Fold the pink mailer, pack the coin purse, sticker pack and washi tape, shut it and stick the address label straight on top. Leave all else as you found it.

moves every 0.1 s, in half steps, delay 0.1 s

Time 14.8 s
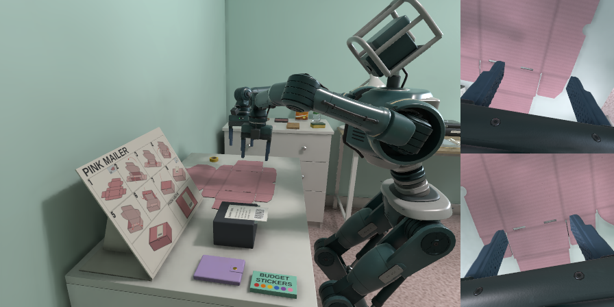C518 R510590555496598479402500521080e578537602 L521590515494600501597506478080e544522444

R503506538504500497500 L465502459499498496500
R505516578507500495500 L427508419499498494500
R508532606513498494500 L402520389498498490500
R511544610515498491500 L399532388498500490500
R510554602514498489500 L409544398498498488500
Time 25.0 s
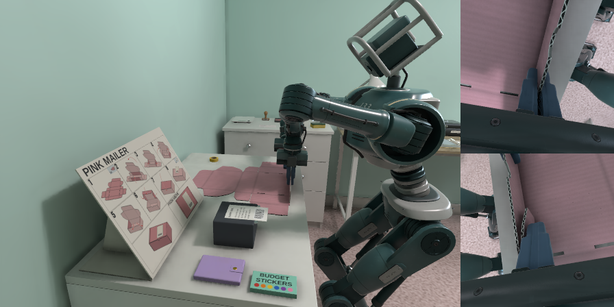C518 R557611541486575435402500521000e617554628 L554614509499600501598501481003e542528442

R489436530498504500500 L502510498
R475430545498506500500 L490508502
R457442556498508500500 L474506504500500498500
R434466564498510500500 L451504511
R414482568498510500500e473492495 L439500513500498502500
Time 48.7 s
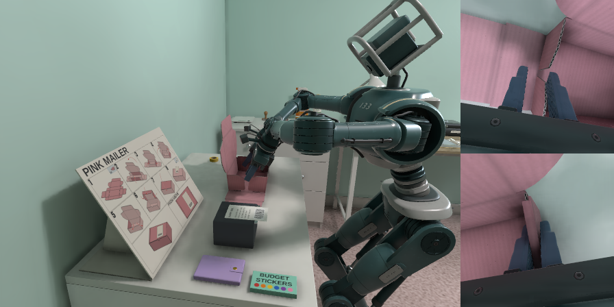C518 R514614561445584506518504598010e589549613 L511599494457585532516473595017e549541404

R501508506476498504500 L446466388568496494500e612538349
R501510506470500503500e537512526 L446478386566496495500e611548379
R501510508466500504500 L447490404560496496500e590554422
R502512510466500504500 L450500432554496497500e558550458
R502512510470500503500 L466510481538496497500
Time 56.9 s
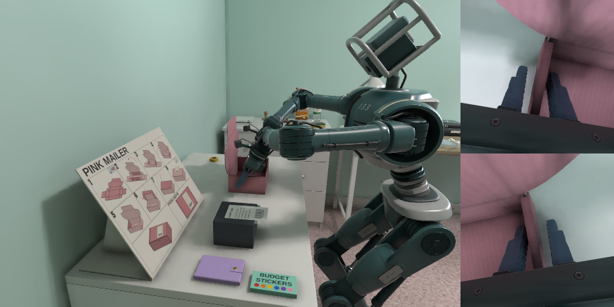C518 R518609560450586511517497599034e588545613 L506608503449586506516503599035e541548426

R584416502493500497500 L577410475500498502540
R579438521496500501500e566472541 L570428457501486506540
R554464543501500504500e570484541 L549454443503470508540
R506488572501500504500 L517480432513442504539
R464500596501500504500 L493494422520418499500
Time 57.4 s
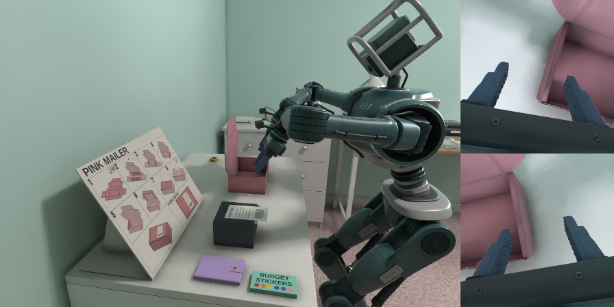C518 R532595568449585509516500599066e604540623 L521592491445584499495498600080e544537418

R428506612501500506500 L476504409526406496500
R410508623501500506500 L468504398528406497500e520514442
R396508628501500506500 L464504386528406497500e529510432
R388510625501500506500 L463504379526406498500
R385512611501500508500e450510478 L460504373526406498500
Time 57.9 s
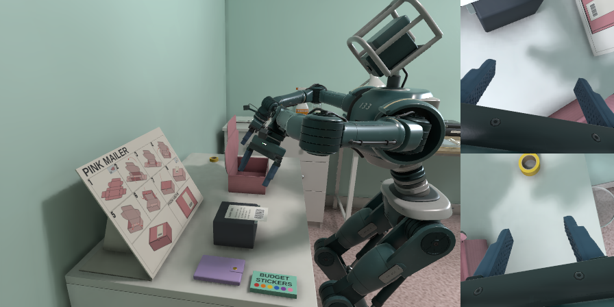C518 R508597599445583509516500599066e607543624 L513592464458588478423478559101e550541403

R388512594501500508500e440506470 L459504369526408498500
R399512564501500508500 L459504367526408498500
R409516528 L457506367528406497500
R414526460 L455506370528406497500
R419538406 L458506373526408498500e533502466
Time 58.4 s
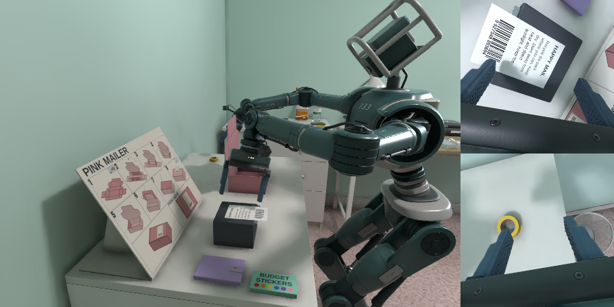C518 R483601612441580510516500599066e589547614 L502593430482595476406476475101e561545387

R444546412 L461506383526410498500
R474546454 L466506396524414498500
R494534487 L478506433516440499500
L489502469508470501500
L496502489504486499500
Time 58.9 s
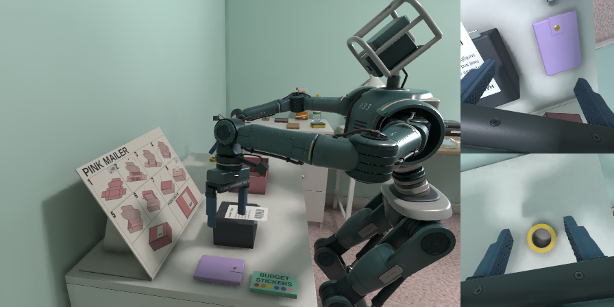C518 R476610600441580510516499599066e581551606 L495594408496599487438487422101e565546383

L496502490502488500500
L497502492502490500500
L493500497502492502500
L493498497502490502500
L496500490504488499500
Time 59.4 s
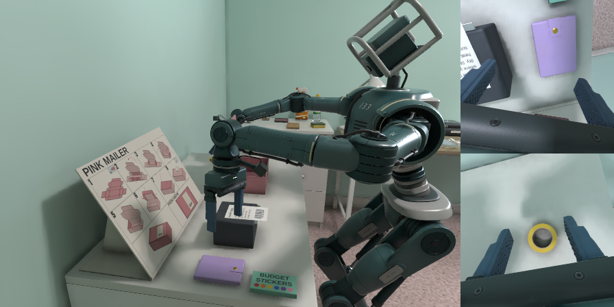C518 R476610599441580510516500599066e581551606 L494594406496599489446489416101e565546384

Re500500502 L498502486504488499500e491604516
L500504486504488499500e490624522
L501508482504482499500e492614524
L503508471506478499500e496584521
L502510475506482497500e497552517
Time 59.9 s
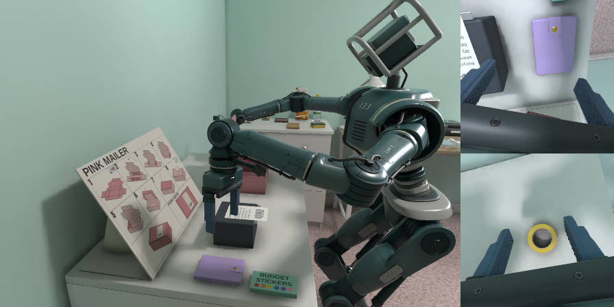C518 R476610600441580510516500599066e581550606 L493595403498600492456492411101e563564387

L498502486504486499500e493528516
L495500493502488500500e493522515
L493512481504480499500e494532521
L488536466510468500500e491550532
L490560463510466498500e497554531
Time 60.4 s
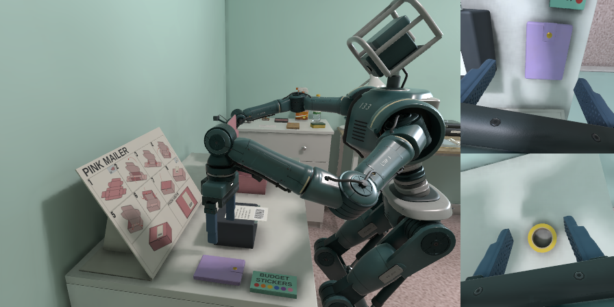C518 R476609599441580510516500599066e581550606 L492598398499600498472498404101e561573393

L496574476e505544517
L499560492500494500500e511526502
L498530498e508512499
hold
hold
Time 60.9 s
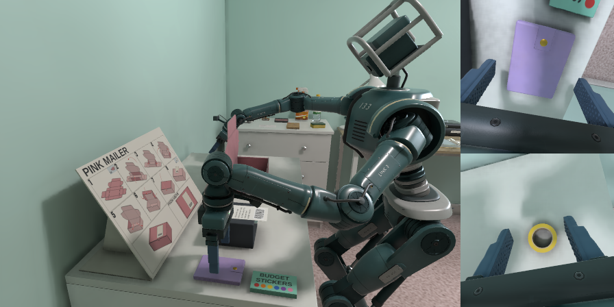C518 R476610599441580510516500599066e581550606 L491610395500600500481500402101e562579395

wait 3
L502498502
hold
L502500500
hold
hold
L500518500
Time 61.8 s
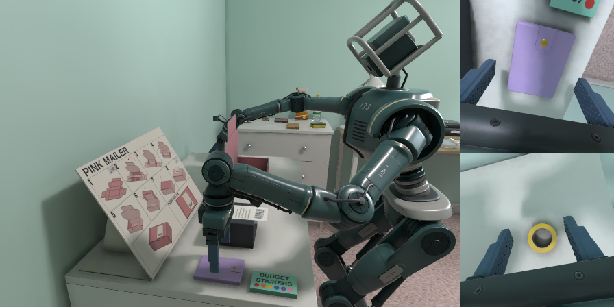C518 R476610599441580510516500599066e581550606 L491609395500600500481500402101e562579394

L498536500
L498548500
L498546498
L498534498
L500516500
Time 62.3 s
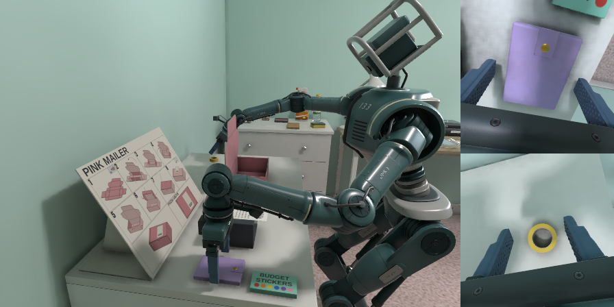C518 R476610599441580510516500599066e581550606 L491619395500600500481500402101e564582395

L500504500
hold
hold
hold
L500500500500500500469
hold
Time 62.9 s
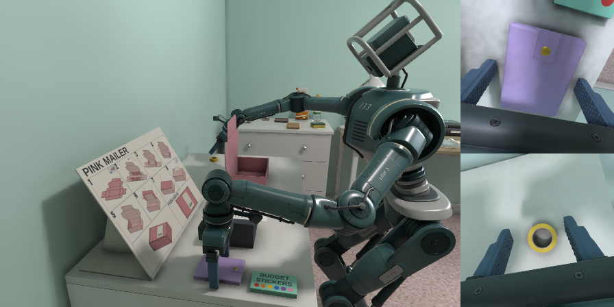C518 R476610599441580510516500599066e581550606 L491620395500600500481500402097e564582395

hold
hold
hold
hold
L500482500500506500500
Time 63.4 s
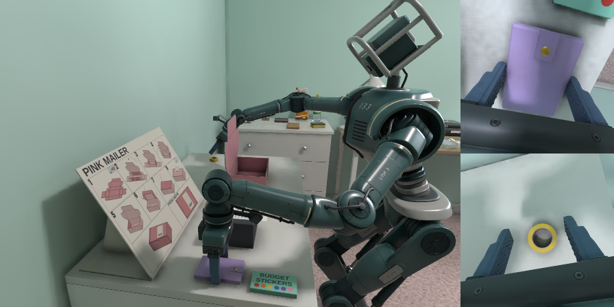C518 R476610599441580510516500599066e581550606 L491620395500600500481500402074e564582395

L500450500500518500500
L503414508500532500500
L508390521500544500500
L515398540500552500500e495450481
L525428563500556500500e503454473
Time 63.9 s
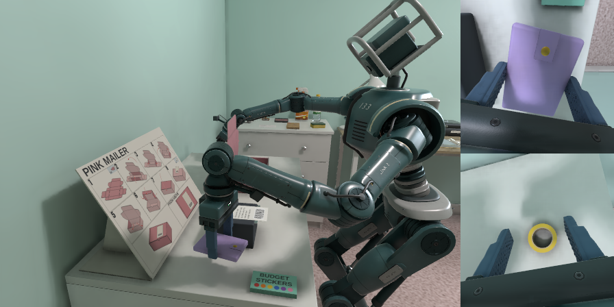C518 R476610599441580510516500599066e581550606 L492599399499600499452499412074e562574392

L538460589502558500500e508468476
L546476614502560498500e506480487
L549482630502560498500e492486503
L545490632502558500500e482482513
L539496631502558500500e476470516
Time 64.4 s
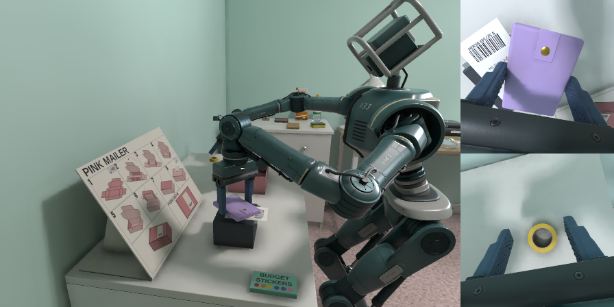C518 R476610599441580510516500599066e581550606 L503592427500600499414499449074e561567390

L536498626502558500500e471462521
L534500626502560500500e465454530
L532500626502560500500e460450541
L530500625500556500500e455450557
L526500625502552500500e453468571
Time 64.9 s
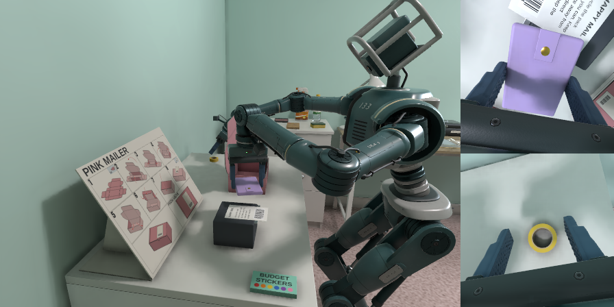C518 R476609599441580510516500599066e580550606 L512592460500600499400500499074e552556400

L523502630502540500500e454486585
L520502641502520500500
L516502653500506500500
L512502660
L507504659
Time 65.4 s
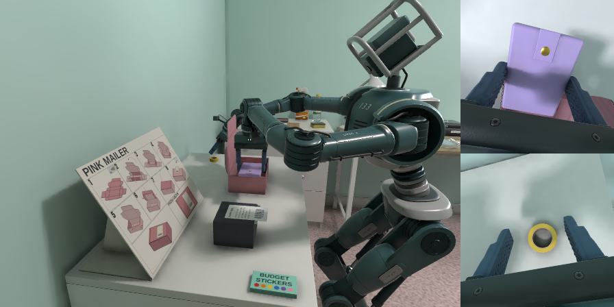C518 R476610599441580510516500599066e581550606 L516593497500600499402501517074e540554429

L506508651
L503512633
L500514608
L498518573
L498524537
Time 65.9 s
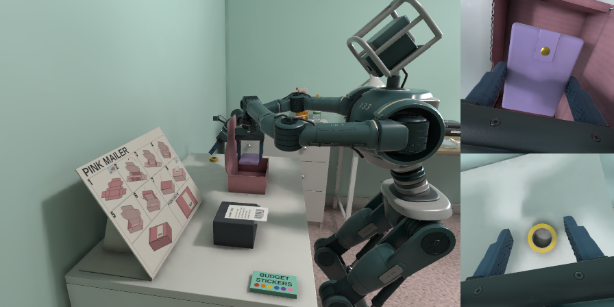C518 R476610600441580510516500599066e581550606 L517596528500600499402500517074e541552459

L498522513
hold
hold
L500500498
hold
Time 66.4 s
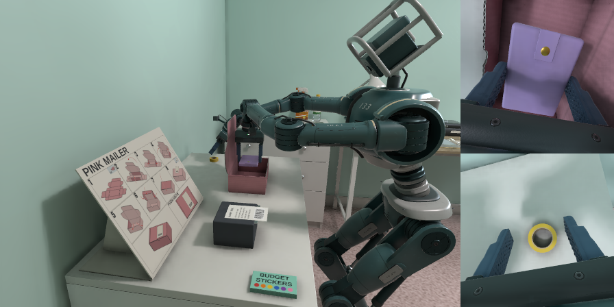C518 R476610599441580510516500599066e581550606 L517599530500600500401500517074e542554460

L500520500
L500554500
L500582500
L500594500
L502576500
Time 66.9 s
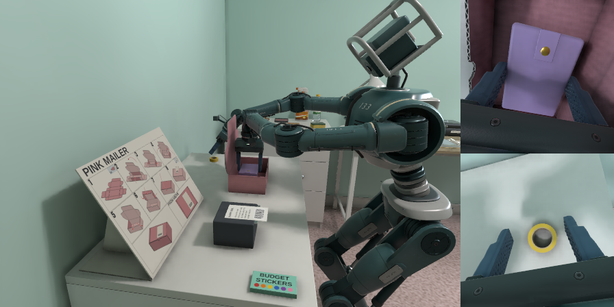C518 R476610599441580510516500599066e581550606 L516613530500600500401500517074e543561460

L502544500
L500516500500500500512
hold
hold
hold
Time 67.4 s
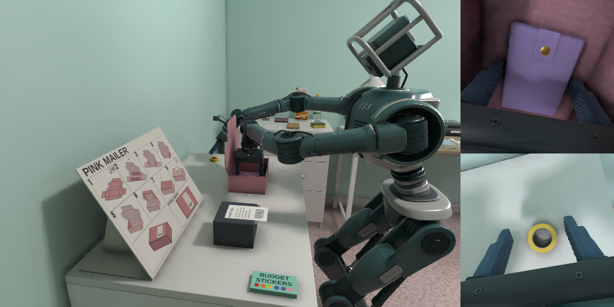C518 R476610599441580510516500599066e581550606 L517619530500600499401500517086e543564460

L500476500
L500440500
L500414498
L499414496
L499432482500500500492
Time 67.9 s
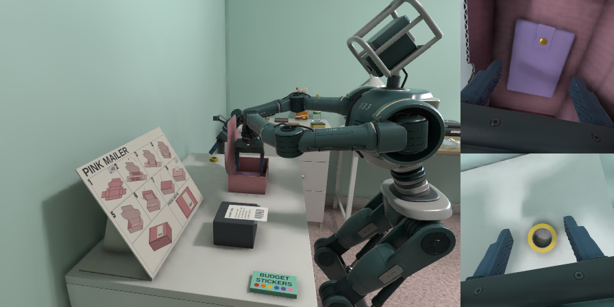C518 R476610599441580510516500599066e581550606 L517605529500600500401500517086e542557460

L497454458
L495472424
L494480394
L494484369
L492486351
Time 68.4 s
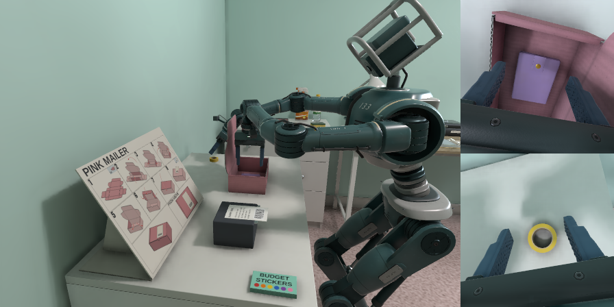C518 R476610599441580510516500599066e581550606 L516596508499600500401499517078e539554438

L493488343
L495492341
L498496348500506498500
L500500358500518498500
L500502362500534498500
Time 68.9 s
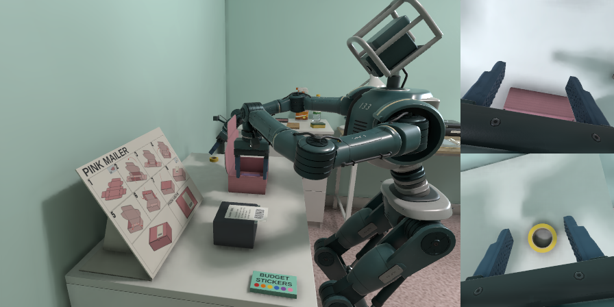C518 R476610599441580510516500599066e581550606 L515594469500600500403500522078e549555404

L504502359500550500500
L507504351500562500500
L508506344498566500500
L511510342498566498500
L513512339500568498500
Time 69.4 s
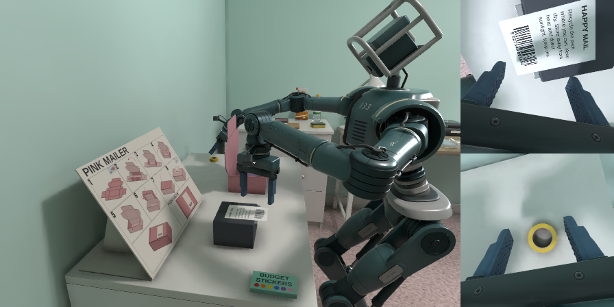C518 R476610599441580510516500599066e581550606 L517596430500600500427500568078e571554379

L512514348500568500500
L511516354500568500500
L512520368500568500500
L512522382500566500500
L510526407500566500500
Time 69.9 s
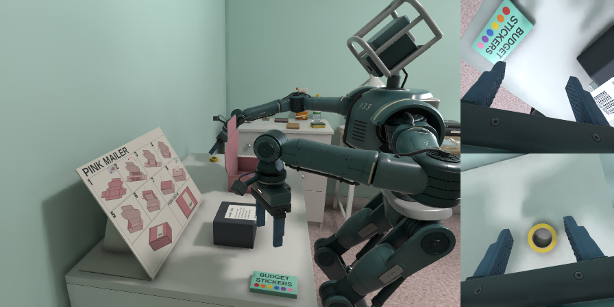C518 R476610599441580510516500599066e581550606 L521600393500600501478499597078e591551368

L506530430500568500500
L504536455498558500500
L502540479498538500500
L501532494500520502500
L500518500
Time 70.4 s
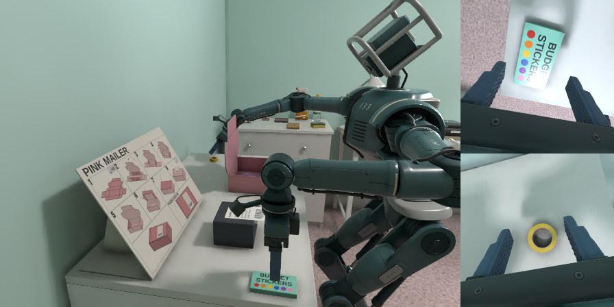C518 R476610599441580510516500599066e581550606 L522609383500600500519500598078e595550367

L500504500500502500500
hold
hold
L500518500
L500538498
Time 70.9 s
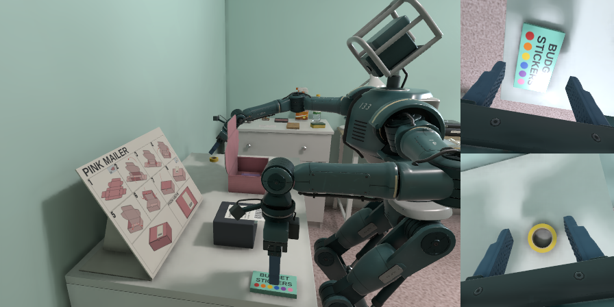C518 R476610599441580510516500599066e581550606 L522610383500600500520500598078e595551367

L499550496
L500546498
L502534500
L500516500
hold
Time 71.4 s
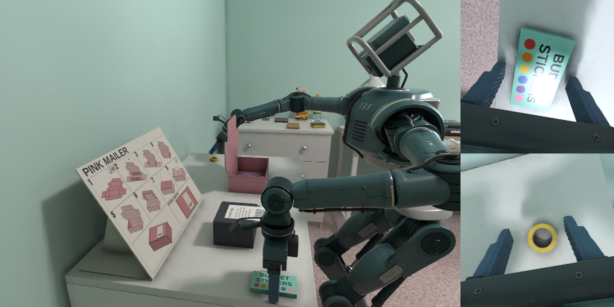C518 R476610599441580510516500599066e581550606 L522620382500600500520500598078e594552367

hold
hold
L500500500500500500473
hold
hold
hold
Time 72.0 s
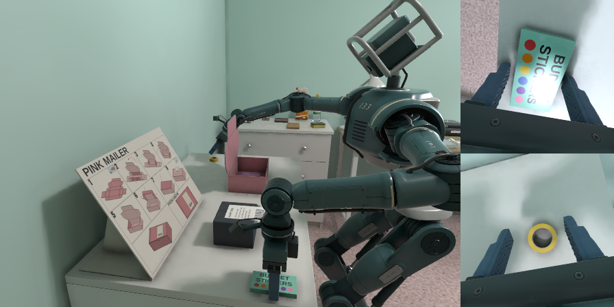C518 R476610599441580510516500599066e581550606 L522620382500600500520500598058e594552367

hold
hold
R502510500 L500482500
R502530500 L500450500
R502546502500502500500 L496416515
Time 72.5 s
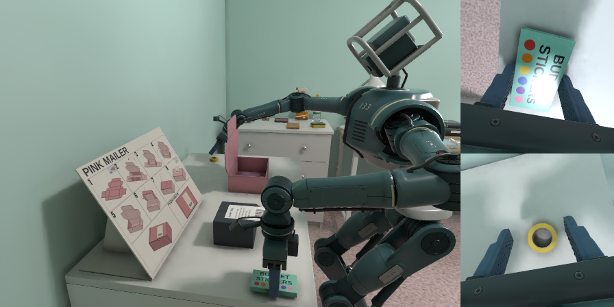C518 R476612599441580510516499599066e580552606 L522616382500600500520500598055e594551367

R502550502 L493396542
R502542502 L489410567500514500500
R500526502 L488442585500542500500
R500510500 L489472599500566500500e450502519
L489482610500572500500e443502524
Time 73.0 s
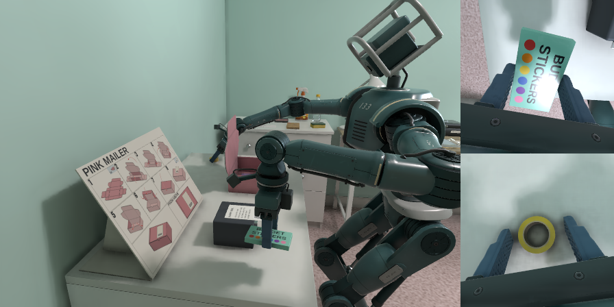C518 R476620600441580511517499599066e580555605 L519597400500600500545500589055e587551369

L489484622500572500500e434504532
L490488632500574498500
L489490638502574498500
L490492642502572500500
L490492644502572500500
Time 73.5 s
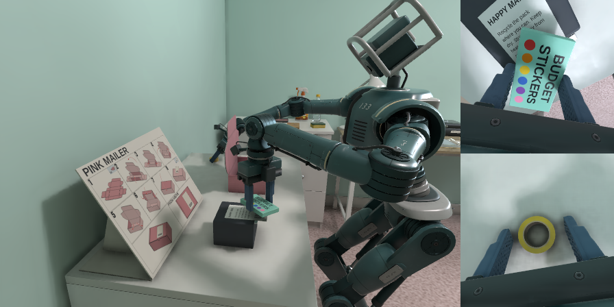C518 R476620600441580511517499599066e580555605 L516594434500600500590500543055e567553381

L492494643500572500500
L494496641502570500500
L498498638502566500500
L498500640502548502500
L501500648500524502500
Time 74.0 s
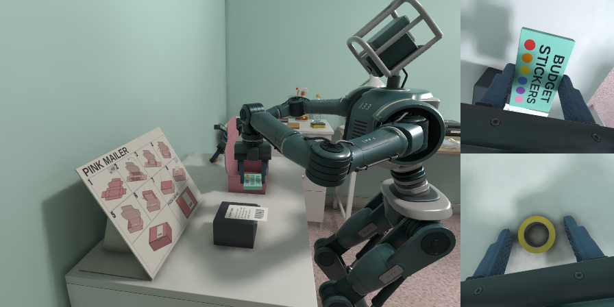C518 R476620600441580511517499599066e580555605 L515593470500600500599500486055e548555406

L503502660
L505504668
L506504665
L507506657
L505510637
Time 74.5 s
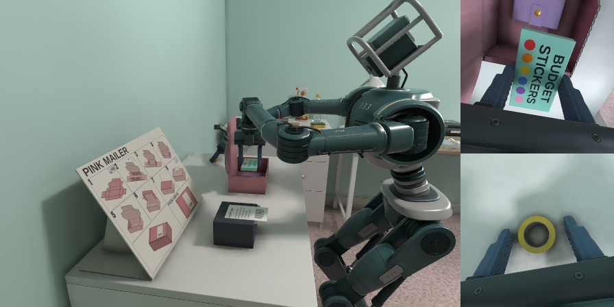C518 R476620600441580511517499599066e580555605 L516594512501600499598499482055e539554443

L503512611
L503516575
L501520538
L498520513
hold
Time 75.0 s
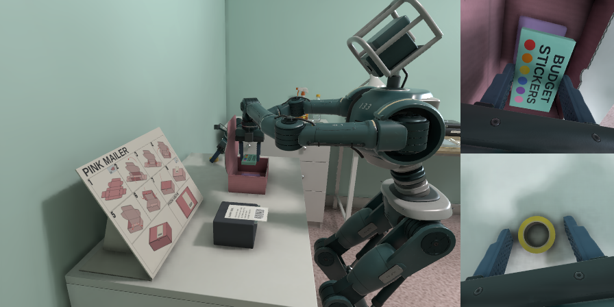C518 R476620600441580511517499599066e580555605 L517598530500600500598500483055e542554460

hold
hold
R500504498498500500471 L500530500
L500562500
R500504498 L500582500
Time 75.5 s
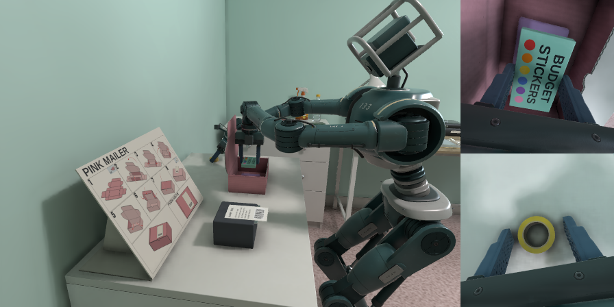C518 R477620601441580511518499598056e580555605 L517605530500600500599500483055e542557460

L498576500
L500554500
L500526500500500500511
hold
hold
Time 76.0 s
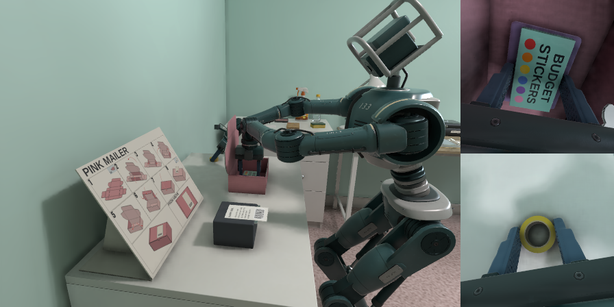C518 R476620600441580511517499598042e580555605 L517616530500600500599500483066e543562460

hold
R500498498 L500494500
R500470498 L500464500
R504438497 L498430498502498500500
R532420498 L499418494505484503500
R566426495 L500430486509466507468
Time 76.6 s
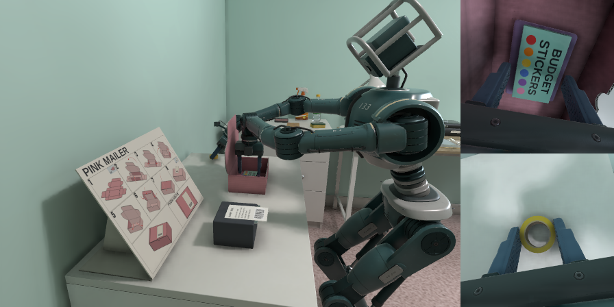C518 R477612599441580510517500599042e583550608 L516607529500600501599500484066e542557458

R605440494502500500500 L497450460514446510500
R632448489 L495464434518432513500
R648458489e617474567 L494476408521424515500
R652464488 L493480390523418516500
R626476488 L492484384523416516500
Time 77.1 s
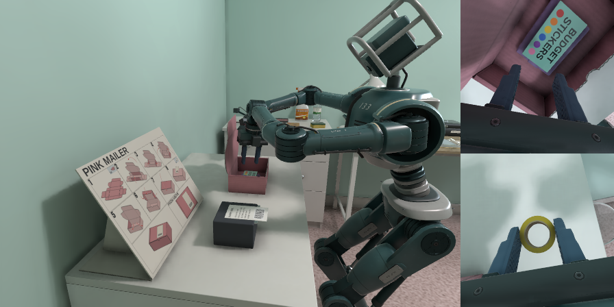C518 R508598597440579511517500598042e610543626 L516596514485598512592509539034e540557432

R587486485 L492488386523416514500
R543496458 L490492394523416514500
R512502419 L489496400523416514500
R494504373e413482468 L491498414520426513500
R485504340e379476446 L492498430516440511500
